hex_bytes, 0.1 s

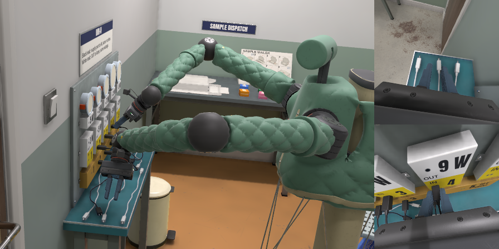R -257 674 1861, -69 72 5, 6 -1 100, 17. L -202 765 1378, -9 71 -70, -99 0 13, 22. Base. Camera 1591, 3 33 94, 100 -8 0

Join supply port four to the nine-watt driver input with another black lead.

7DA7F87E0800800800FFF7DB8428998817FA783CCB807801803
